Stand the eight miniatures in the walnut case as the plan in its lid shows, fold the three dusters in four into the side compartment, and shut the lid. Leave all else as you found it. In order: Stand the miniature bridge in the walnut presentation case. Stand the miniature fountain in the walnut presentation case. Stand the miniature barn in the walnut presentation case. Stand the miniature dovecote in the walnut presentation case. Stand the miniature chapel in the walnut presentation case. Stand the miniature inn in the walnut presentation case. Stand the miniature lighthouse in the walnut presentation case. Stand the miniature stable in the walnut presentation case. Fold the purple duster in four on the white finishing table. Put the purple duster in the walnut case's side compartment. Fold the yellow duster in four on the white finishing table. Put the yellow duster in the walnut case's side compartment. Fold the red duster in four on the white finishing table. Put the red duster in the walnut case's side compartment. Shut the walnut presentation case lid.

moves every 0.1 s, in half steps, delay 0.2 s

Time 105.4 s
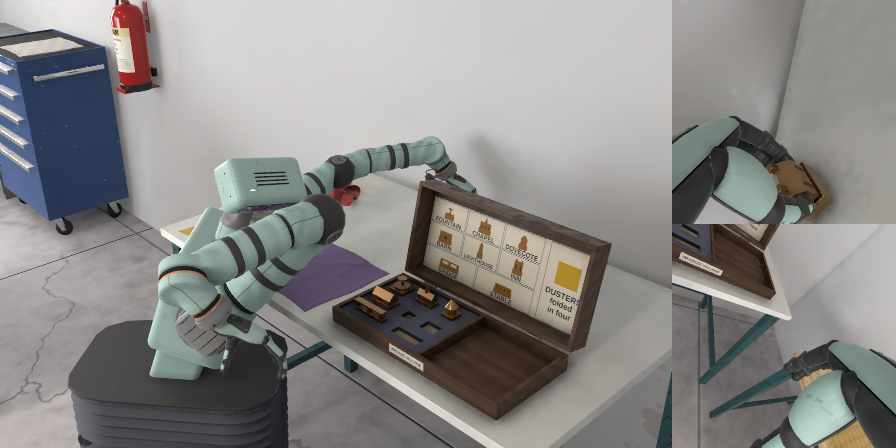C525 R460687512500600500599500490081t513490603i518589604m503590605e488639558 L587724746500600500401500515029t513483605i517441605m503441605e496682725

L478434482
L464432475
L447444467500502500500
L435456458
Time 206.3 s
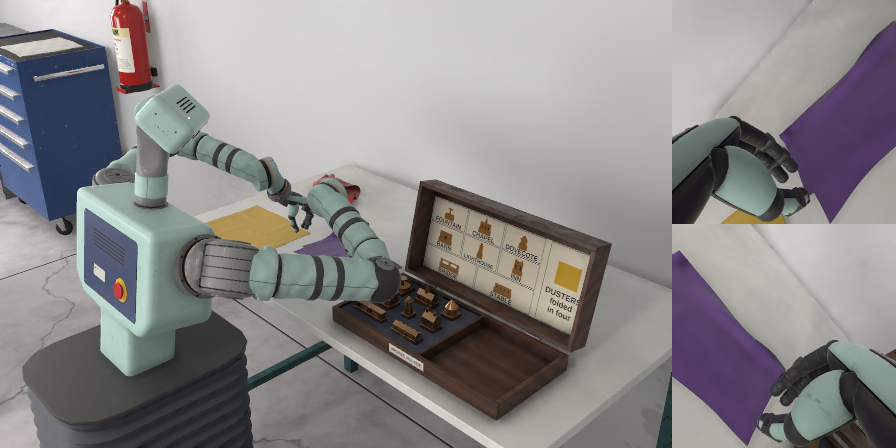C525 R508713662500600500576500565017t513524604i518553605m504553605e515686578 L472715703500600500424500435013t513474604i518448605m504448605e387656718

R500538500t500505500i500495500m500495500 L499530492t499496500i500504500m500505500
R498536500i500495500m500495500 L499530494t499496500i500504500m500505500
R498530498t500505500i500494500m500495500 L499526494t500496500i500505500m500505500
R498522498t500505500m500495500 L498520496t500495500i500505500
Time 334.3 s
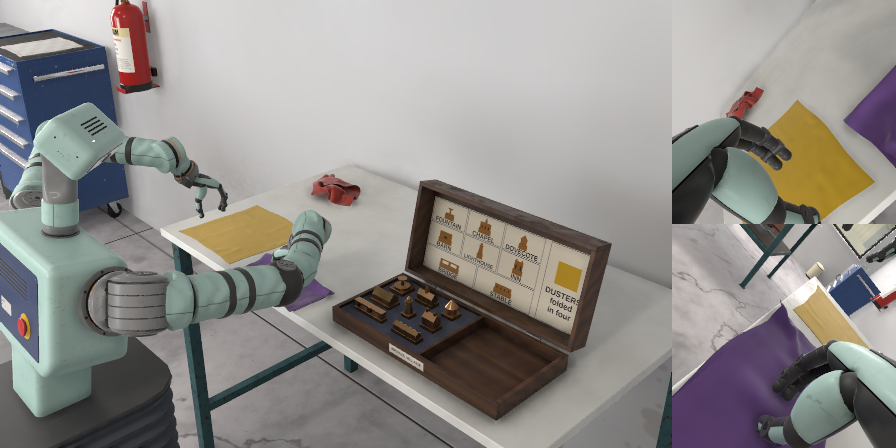C525 R463730661498600503435497576021t513524603i518557604m504560604e467681573 L415696696500600500424500435048t512491605i518430606m503430606e322648688

Rt501514496i500490497m500496498
R500500496t502525491i499483494m500491497
Ri499485495
Rm500494499
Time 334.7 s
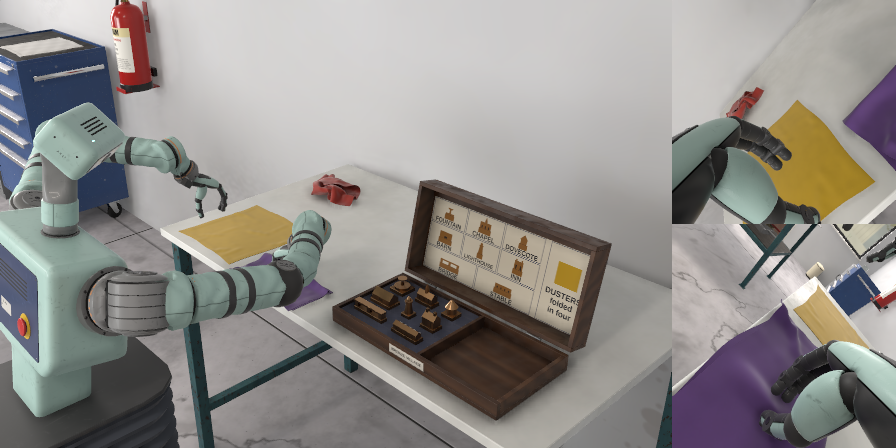C525 R463730661498600503435497576005t514534601i518549602m504556603e467681573 L415696696500600500424500435048t512491605i518430606m503430606e322648688

Rt502512495i500490497m500496499
Rt502510496i500491498m500498500
Rt502512495i500489497m500497500
Rm500497500
Rt502513494i499487495m500496499
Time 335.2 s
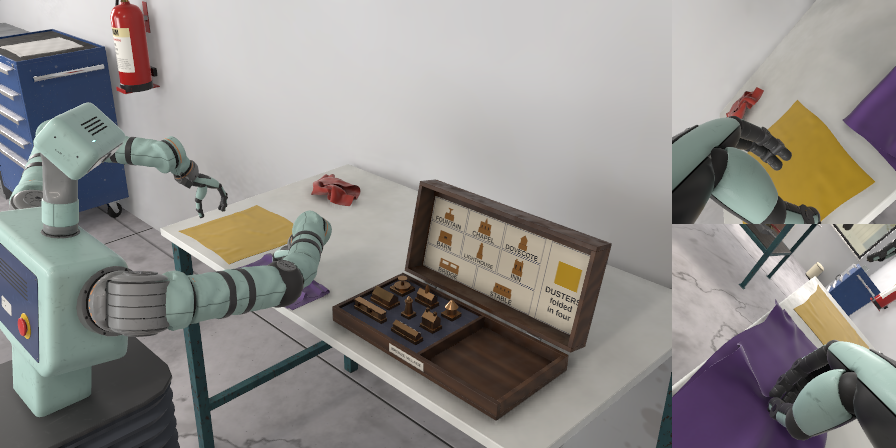C525 R463730661498600503435497576000t514539601i518548604m504548602e467681573 L415696696500600500424500435048t512491605i518430606m503430606e322648688

hold
Rt502516492i499486494m500496499
Rt503520489i499483492m500495498
Rt503521489i498482492m500494498
Rt503521488
Ri499481491
Rt503522487i497481491m500495498
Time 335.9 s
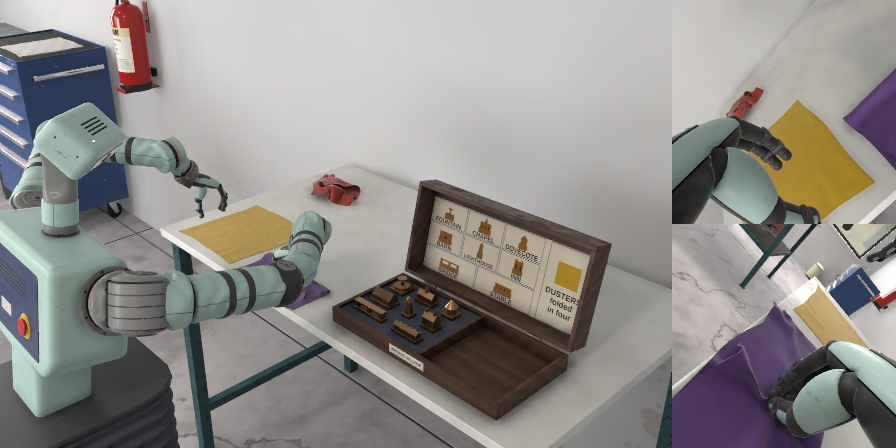C525 R463730661498600503435497576000t514539601i519547604m504546603e467681573 L415696696500600500424500435048t512491605i518430606m503430606e322648688

hold
hold
Ri499480490m501495498
Rt503523487
hold
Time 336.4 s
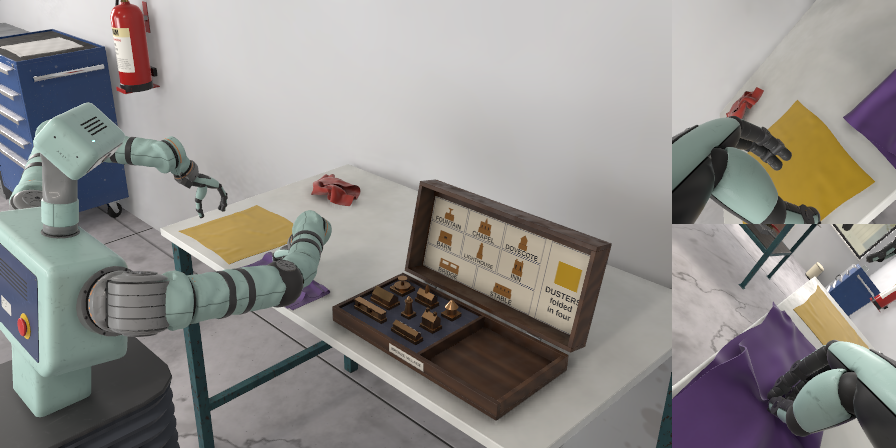C525 R463730661498600503435497576000t513539601i517547605m504544603e467681573 L415696696500600500424500435048t512491605i518430606m503430606e322648688

Ri499480490
Rm500494497
Ri499479490
Rt503523486
R500500496500496500500
R500500496500476500500t502517492i499484493m501496499
R502498498500454498500t500503499i500494498m501500501
R500500498500448498500t500490502i501503500m500506502
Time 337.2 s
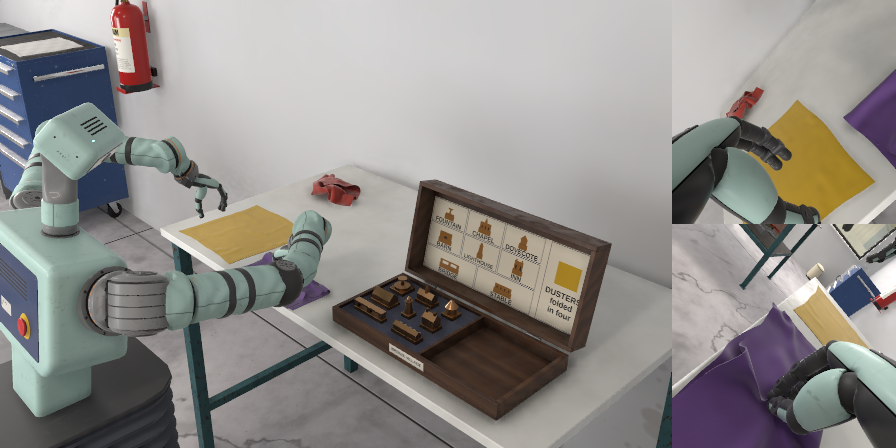C525 R463730661498600503432497573000t513539602i518547605m503544603e465681575 L415696696500600500424500435048t512491605i518430606m503430606e322648688

R495502493500464500500t500488502i502504500m500507502e406460584
Rt500487503i501504500m500508502
R495498490500496498500t500490502 L500496496
Rt500491502i501504501e491498505
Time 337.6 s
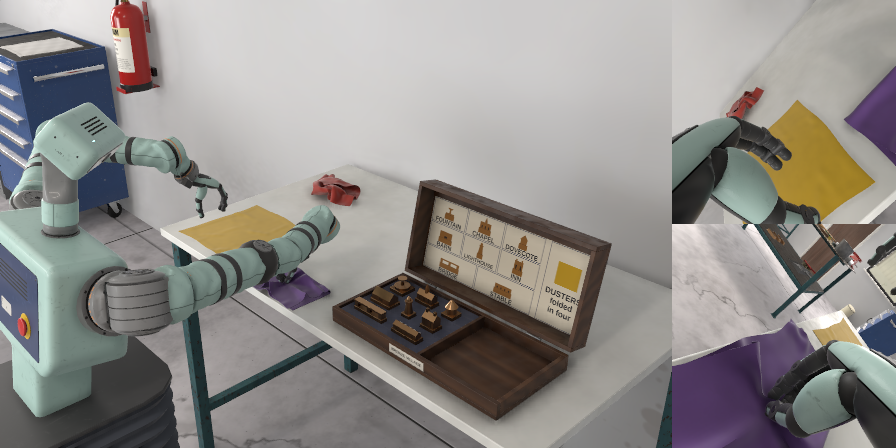C525 R463730662496600502413496550004t513532603i518548605m503549605e450674589 L415696696500600500424500435048t512491605i518430606m503430606e323648688

R499500492500500500500t500492502
hold
Ri499499500
Rt501494501m500499500
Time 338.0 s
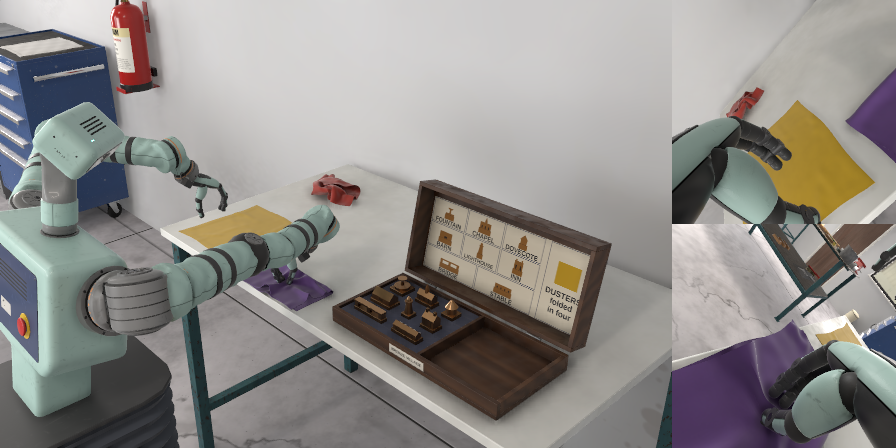C525 R463730661497600503413496549012t512528604i518552605m503552605e449674590 L415696695500600500424500435048t512491605i518430606m503430606e323648688

Rt501495501
R503502492500502500500t501493501i500501500m500501500e509508495
R503500494500508500500t501492501i500502500e537520473
R501500492500516500500t500491501i500503500m500503500e563530449
